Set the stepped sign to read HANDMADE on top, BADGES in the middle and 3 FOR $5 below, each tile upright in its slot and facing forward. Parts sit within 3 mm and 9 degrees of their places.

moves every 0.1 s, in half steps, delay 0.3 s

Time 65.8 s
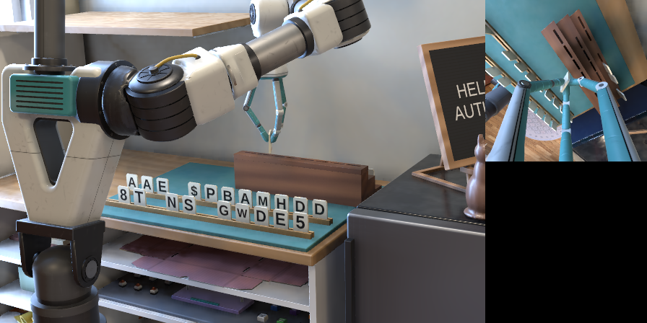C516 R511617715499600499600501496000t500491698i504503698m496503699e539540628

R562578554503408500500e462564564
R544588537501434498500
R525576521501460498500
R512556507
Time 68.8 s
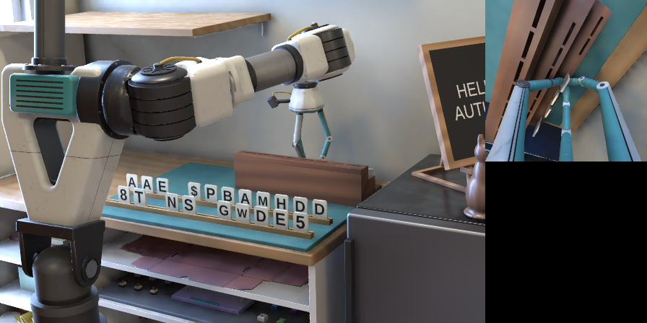C516 R532642733502600500555499584005t500488699i506504699m494504699e533558642

Rt500501500i504502500m496502500
Rt500500501
hold
Ri501500501
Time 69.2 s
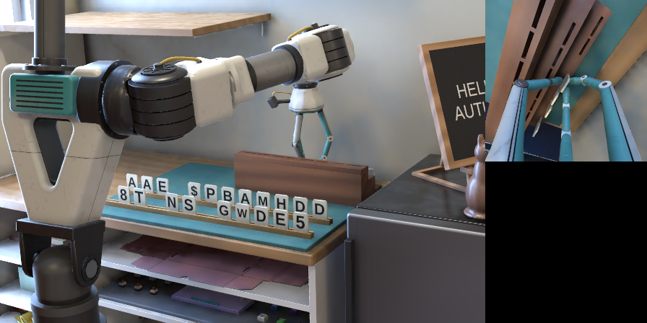C516 R532642733502600500555499584012t500486699i510506699m490506699e533558642

Rm499500500
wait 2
R500500497
R501498498
R501486498
R498470496t500498500i502502500m498502501
R491440492501510498500
R479418488503524500500t500498500m498501500
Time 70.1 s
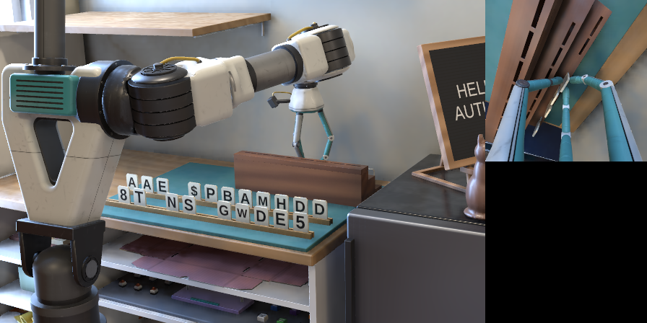C516 R532641734502600500555499584016t500485700i513507700m488507699e533558642

R461414481507548501500
R444430471510572501500
R423456461513598503500
R408478457515616504500e513468472
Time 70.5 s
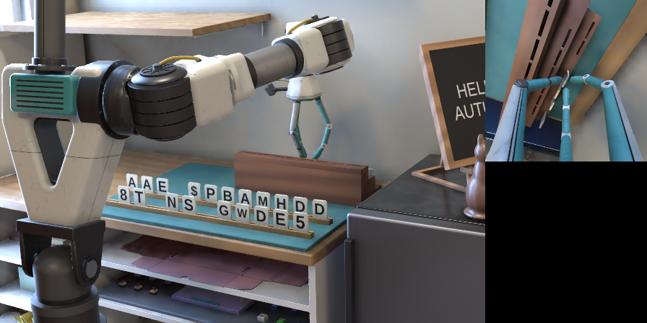C516 R530632733503600501561498579020t500483700i514509700m486508700e533554641

R398492451518626507500
R393498450519632511500
R393500450520634514500
R393500450521634518500e498472490
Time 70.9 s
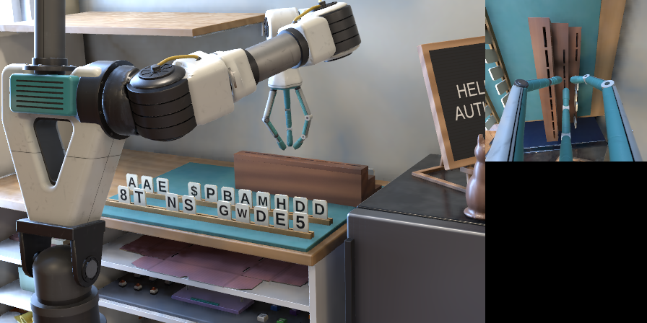C516 R518625728504600507593494537021t500483700i514509700m485508699e536547635

R393500450520634520500
R393500450520634522500
R393500450521632525500
R395502451521630528500e478470513
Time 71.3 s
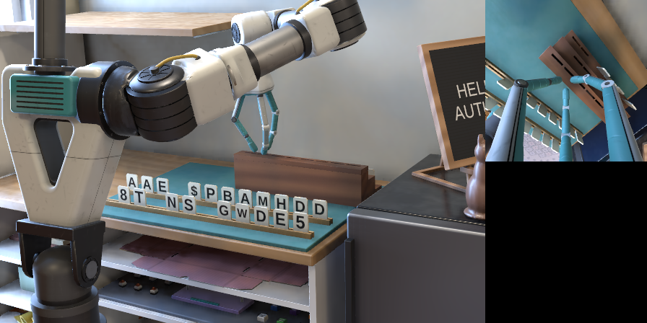C516 R501625721505599515593500464021t500483700i514509700m485508699e538541630

R398504451521628531500e472466518
R399512452520626532500e468470525
R401524453520620532500
R410542458518610531500
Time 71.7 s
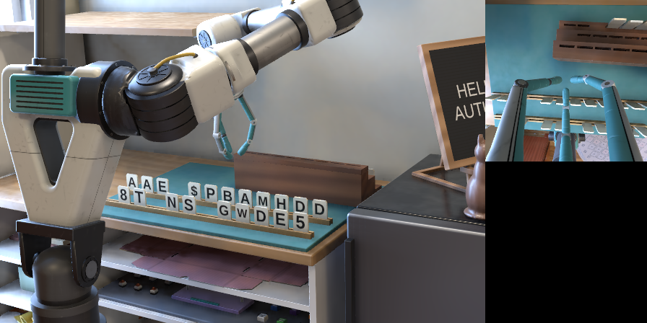C516 R483625714506597523544518412021t500483700i514509700m485508699e536535629

R423554464517594527500
R444550471512570523500
R463538479510548516500
R481522489505526509500
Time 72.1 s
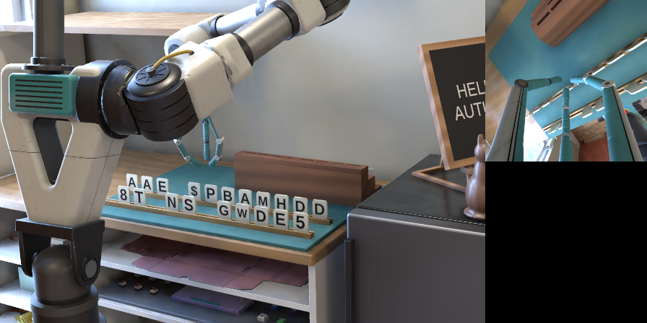C516 R468629708507595530478530407021t500483700i514509700m485508699e531529633

hold
hold
hold
R501500496
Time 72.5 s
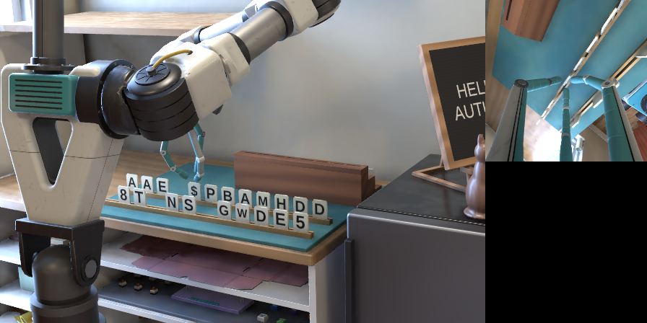C516 R462635705508594532452532418021t500483700i514509700m485508699e527530638

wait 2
R500508500497500503500
R502518504492500506500
R503530505487500510500
R503536505483500511500
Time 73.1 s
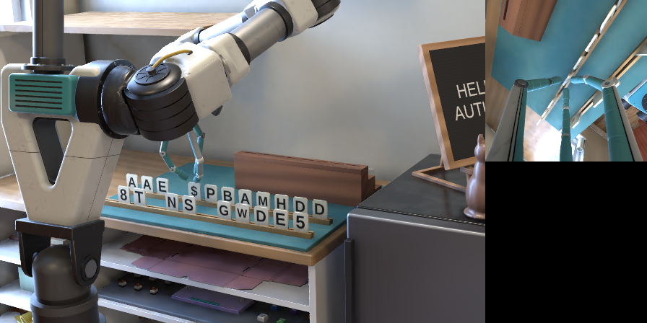C516 R461635705507594532451532418021t500483700i514509700m485508699e527531639

R502538501483500511500e504542517
R502534501484500510500t500503500i497498500m502499500e501540517
R501528498488500508500t500506500i495497500m504498500
R501518498492500506500i495497500m504498500
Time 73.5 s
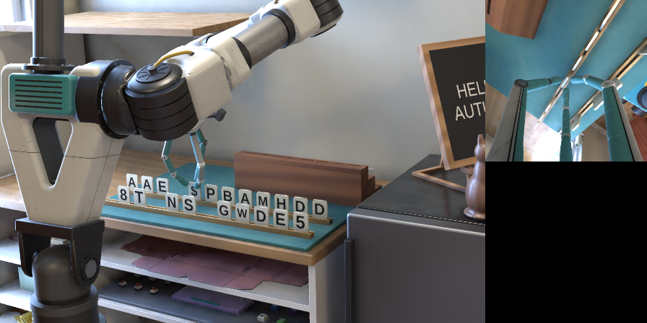C516 R461640706503597525450523416021t500483700i514509700m485508699e528535639

R501512496t500506500i495497500m504498500
Rt500506500i495497500m504498500
Rt500506500i495497500m504498500
Rt500500499i495496499m504497500
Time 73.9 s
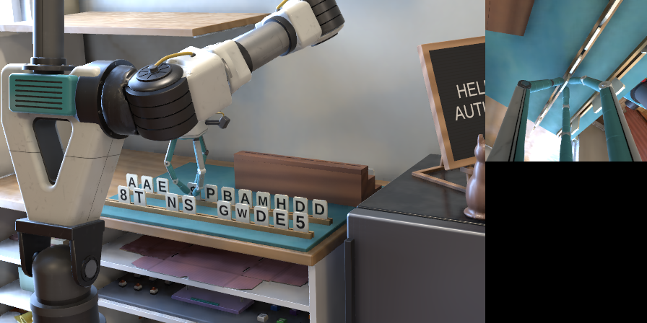C516 R461644705498598518449515415011t500489700i510506700m489506699e529540641

Rt500506497i494496497m504497498
R500500497t500512495i488491494m511493495
R500494497t500519493i482488491m517489492
R500488497t500519492i482487490m517488491
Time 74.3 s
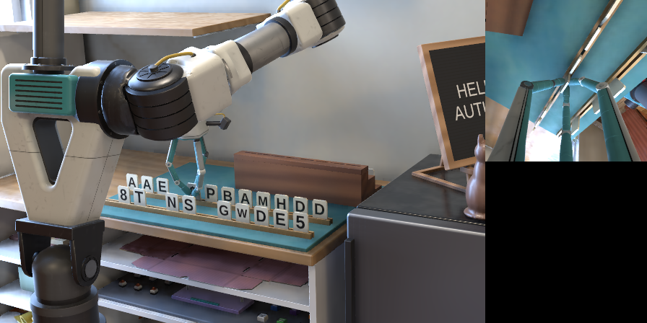C516 R461645705498598518449514415004t500490700i506504700m493505700e529540641

R500480497t500518493
R500476494501500498500i483486491m515488492
R496478492509500495500t500517494
R495482488517498489500
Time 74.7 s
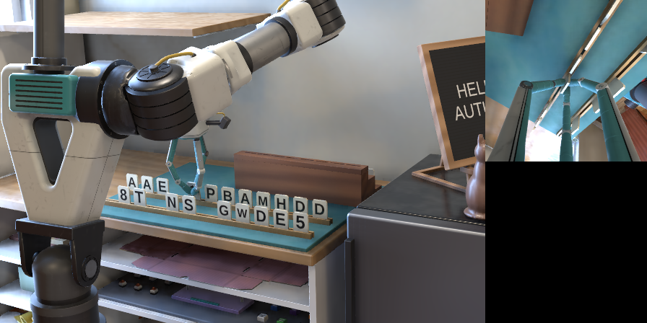C516 R461644705498598518449514415000t500493699i504504699m495504698e529540641

R496478486516490487500
R500464484509478486500i484485491m515487492
R507438482499456486500
R514410478491432482500
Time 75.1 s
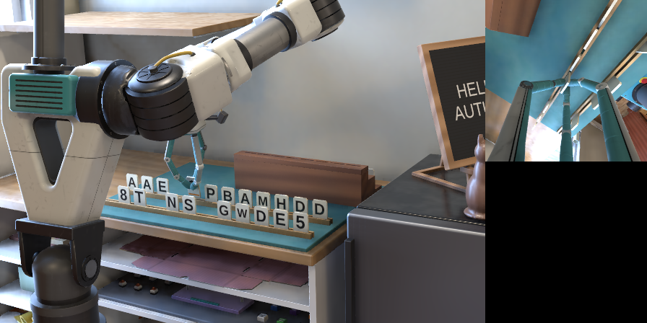C516 R461640705501597523450520416000t500493699i503504699m495504698e529537640

R519390474485406477500e510466466
R526384475482384472500e514470465
R534400481479370472500i485484491m514487492e515486473
R543424492478362474500e514506486
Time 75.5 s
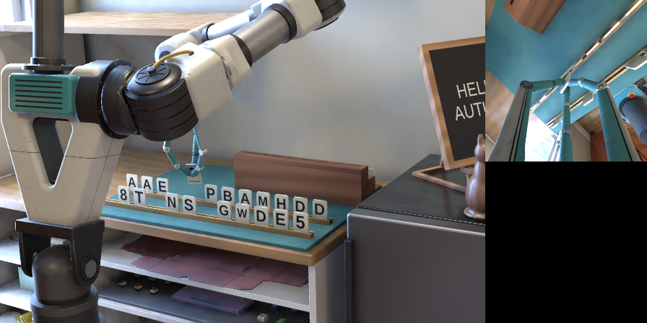C516 R462630702504597523476524406000t500492699i504504699m495504698e529532636

R556456511478360476500e514524499
R565480528478358479500e509532511
R575494550479358482500
R587498568479360485500
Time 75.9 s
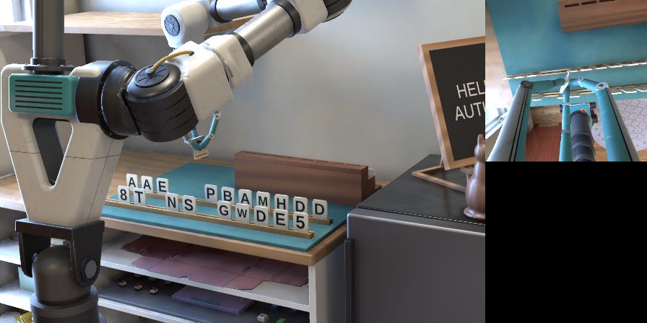C516 R468614700505599515547512412000t500492699i504503699m495503698e532527630

R597500587479364488500
R605504599479366490500t500518493i486484491m513487492
R609514610480372493500
R614528616480376496500
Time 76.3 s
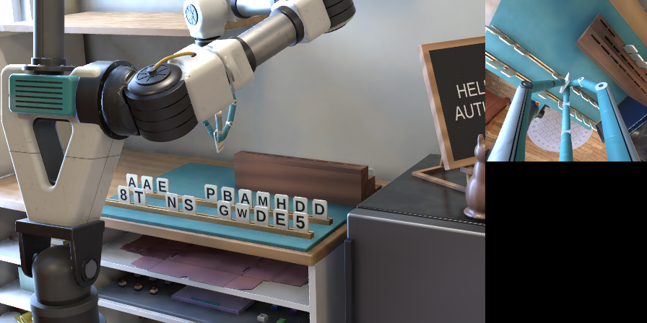C516 R480613708505600507596497471000t500492699i504503699m495503698e534533632

R611546619481382497500e434576594
R607570616483390499500
R593590601486406501500
R572596576490430499500i487483492m512487493
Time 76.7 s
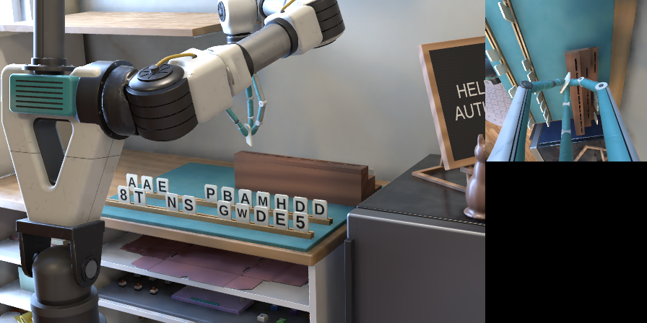C516 R498615726506600498591495541000t500492699i504503699m495503698e530541641

R547586547496452499500
R526564522
R510542506501488498500
R503524500
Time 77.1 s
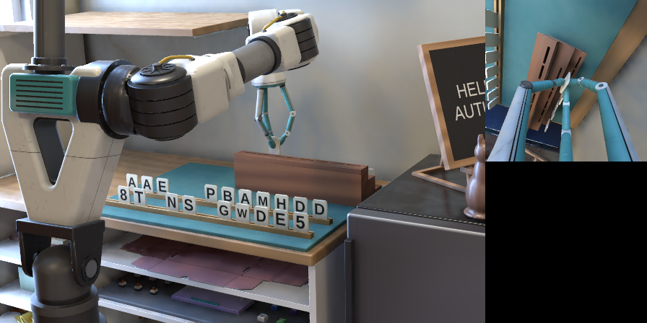C516 R512629742506600492561502579000t500492699i504503699m495503698e518553655

hold
hold
Ri488483492m511486494
hold
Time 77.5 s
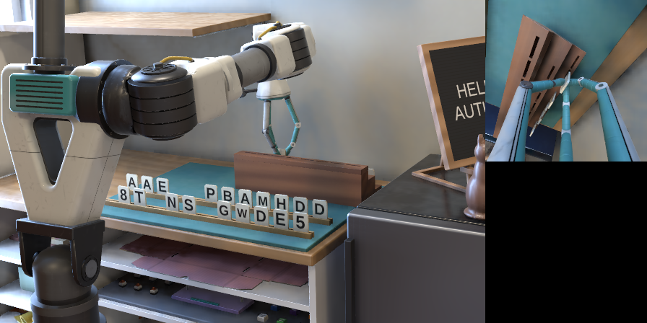C516 R515636744508599493554502584000t500492699i504503699m495503698e515558658

hold
R502502494
R502506494500500503500
R502510494499500504500
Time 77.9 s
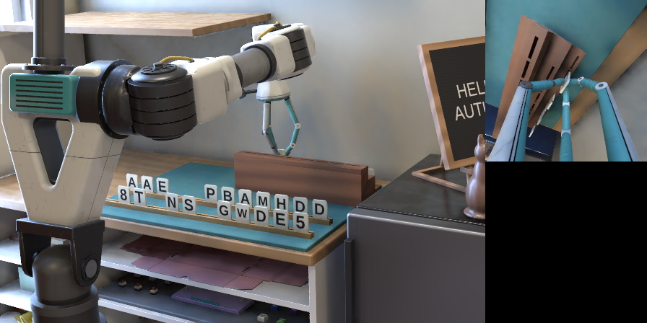C516 R514636744508599493554502584000t500492699i504503699m495503698e515559658

R502512494
R500514494
R500514494i489483492m510486493
R500514494
R501514496
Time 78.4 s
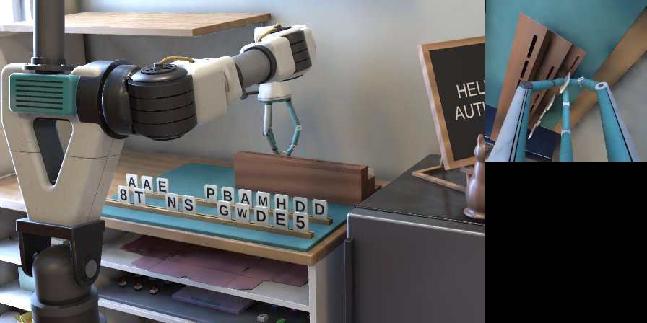C516 R515638744506600492554503584000t500492699i504503699m495503698e515560658

R501514496
R500514494
R500512494t500512496i493490496m506492497
Rt500502499i499498499m501499499
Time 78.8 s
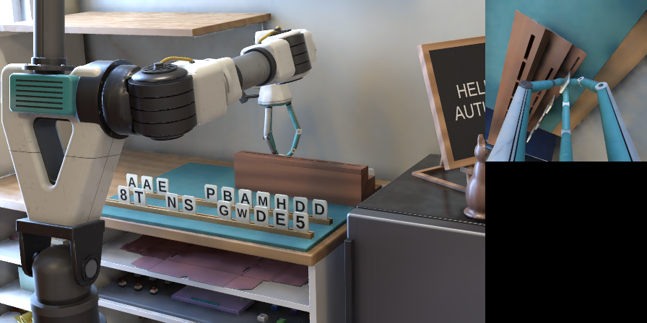C516 R515640744506600492554503584000t500492699i504503699m495503698e515561658

R501504493t500499500i501500500m499500500
Rt500499500i501501500m499501500
Rt500499500i502501500m498501500
Rt500498500i503501500m497501500
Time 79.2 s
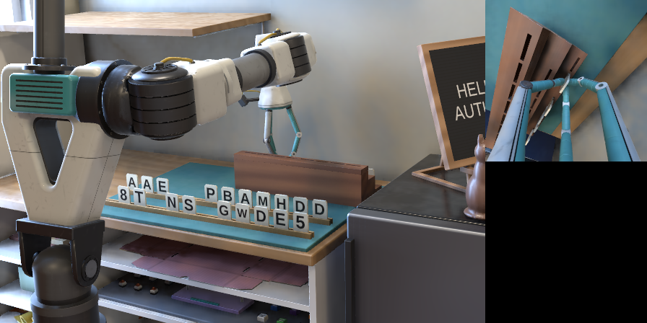C516 R515642744506600492554503584001t500491700i504503699m494503699e515562658

Rt500496499i507503500m495502500
hold
Rt500498500m497502501
hold
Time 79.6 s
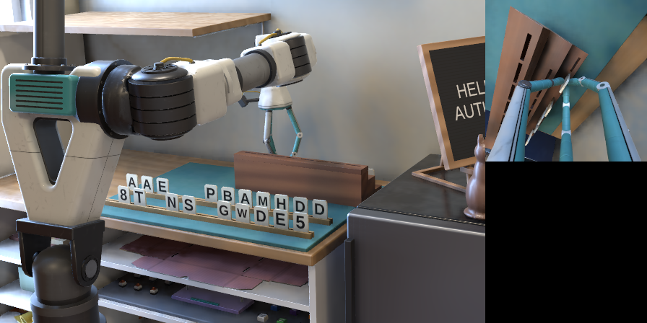C516 R515642744506600492554503584006t500488700i506505699m492505698e515562658

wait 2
R501500496
R500498497
R500488497
R500472494t500498500i502501500m498501500
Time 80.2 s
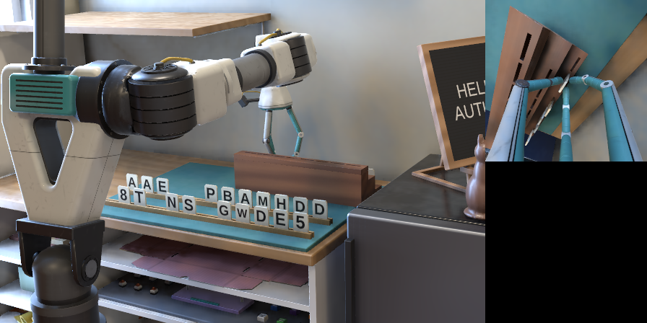C516 R515642744506600492554503584016t500486699i512507699m487507699e515562658

R502444486
R502422473
R504416449500498500500m499501500
R505428423500498500500
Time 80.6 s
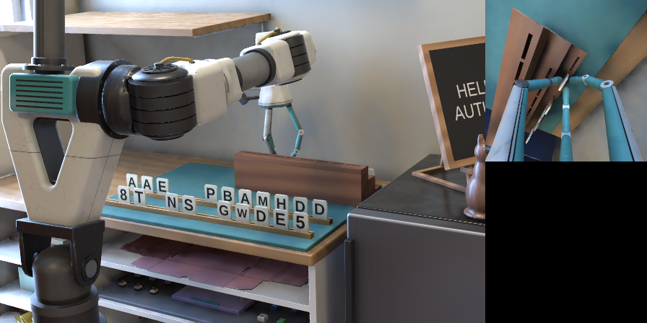C516 R515640744506600492554503584018t500484700i513508699m487507700e514561658

R508452391
R510474367500500500500
R511490347500500500500
R511496337e588488386
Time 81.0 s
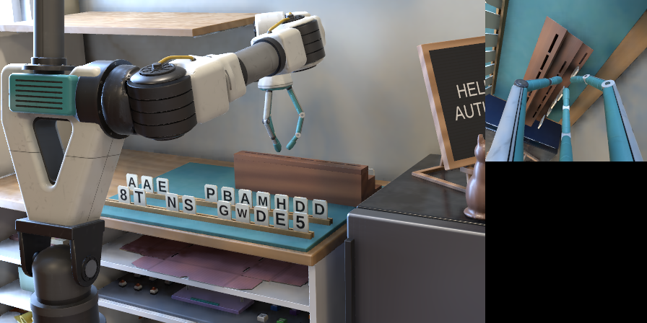C516 R516627737507600493553502585020t500483700i514508699m485508700e521554652

R511500332500498500500
R511500332
R511502332
R511502332497500500500
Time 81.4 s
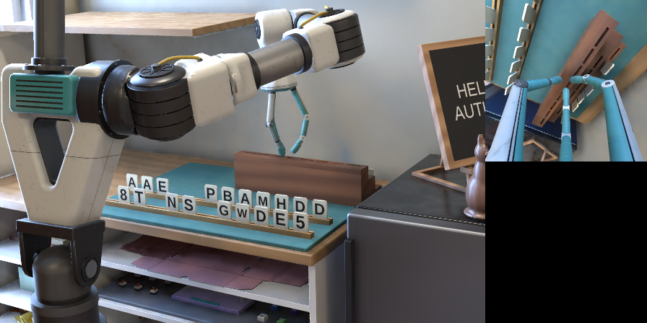C516 R517625713508600494553501585021t500483700i514508699m485509700e539550633

R509502330497500500500
R511502332498498499500e537512366
R511510334e529516363
R510524342
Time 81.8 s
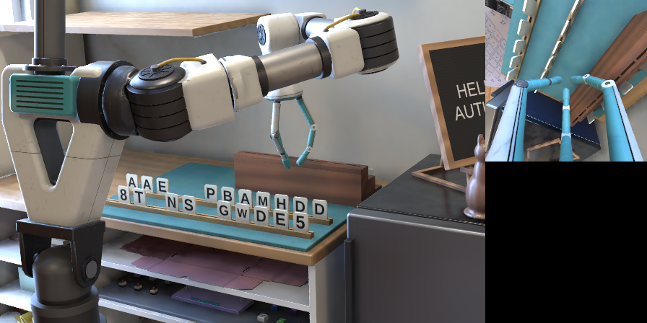C516 R519625686508600495552500585021t500483700i514508699m485509700e550550610

R508542363
R507554386
R504552417
R504540443500500500500
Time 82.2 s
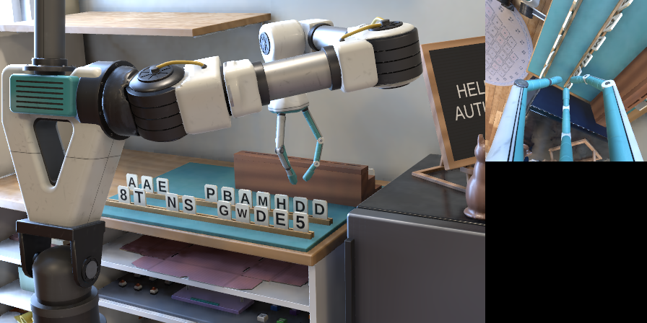C516 R521627660509599495552499586021t500483700i514508699m485509700e556552586

R502524470
R500512484
hold
R500502497
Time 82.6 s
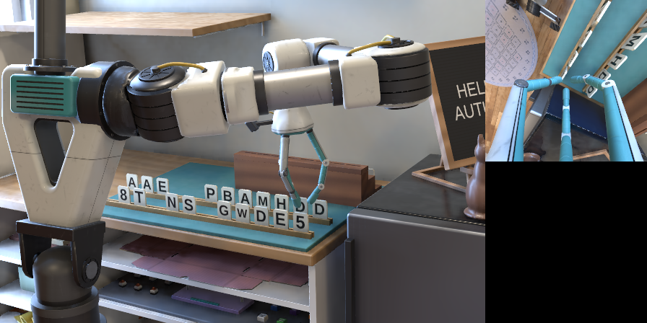C516 R522635647509599495552500586021t500483700i514508699m485509700e557558571

hold
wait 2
R497512497
R497526497t500503500i498499500m503499500
R497538497498498499500t500505500i496498500m504497500
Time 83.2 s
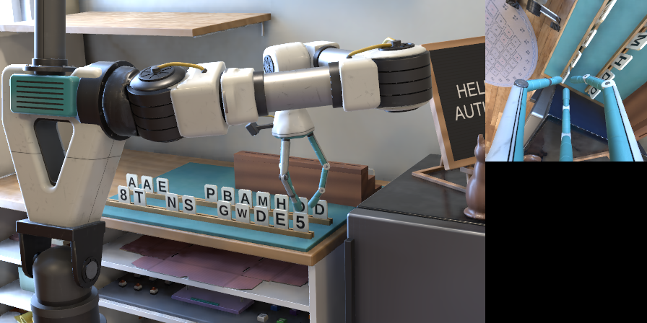C516 R522636646509599495552500586021t500483700i514508699m485509700e557559569

R498540499t500505500m504497500
R498532499t500505500i496498500m504497500
R498524496t500505500i496498500m505498500
Rt500505500i496497500m505498500
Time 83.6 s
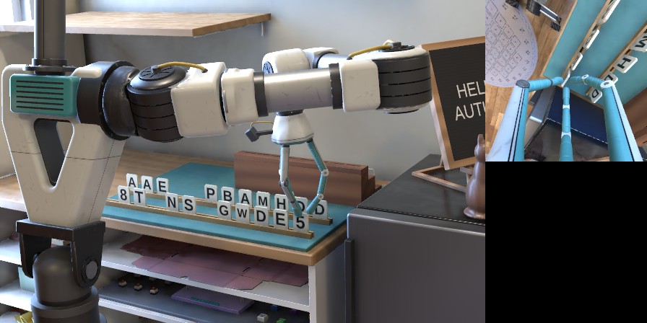C516 R522640646509599494551500586014t500487700i512507699m488507700e557560570

Rt500500499i496497500m500499500
Rt500499500i496497500m499500500
Ri496496500
R501498498i499498499m502499499
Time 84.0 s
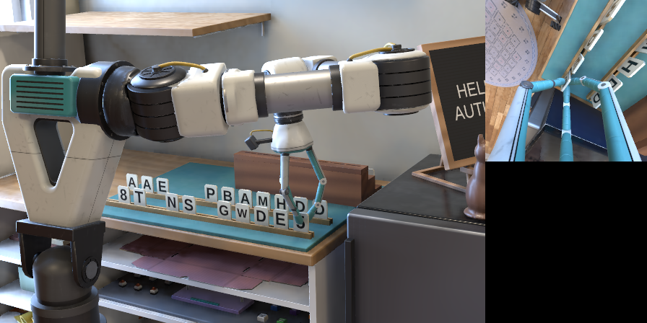C516 R521643646509599494551500586005t500491700i508506700m493505700e557561571

R501492498t500507497i493495496m509494496
R500480500t500514494i485491492m517490492
R498466499500502500500t500517493i480488490m520488491
R497438503502506501500e499476507
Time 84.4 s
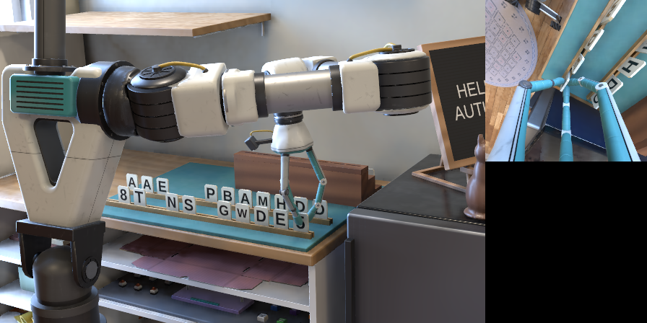C516 R521643646509599494551500586004t500489700i505504700m493505699e557561571

R497410510502512501500
R496388530504528501500i482488491
R491380555506550500500
R486390588507580501500
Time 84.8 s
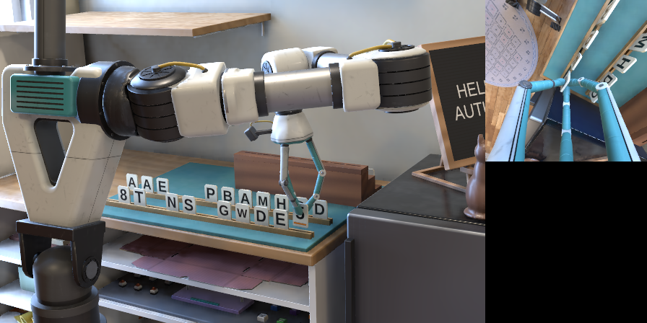C516 R521637646509599495552500585000t500492699i504503699m495503698e557560570

R481406612510604501500e489444616
R479436634512622502500e480446630
R477464645512632502500m518489491e473456634
R476484650510638503500e468468635
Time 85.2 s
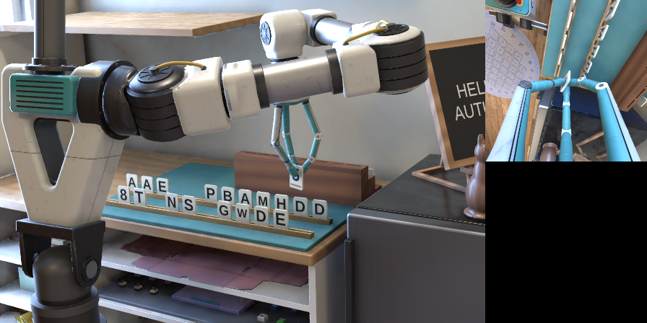C516 R520618656507600495576498565000t500492699i504503699m495503698e556553577

R475496651512640505500e462476633
R476500653509642505500
R476502653509642505500
R476502653508642506500
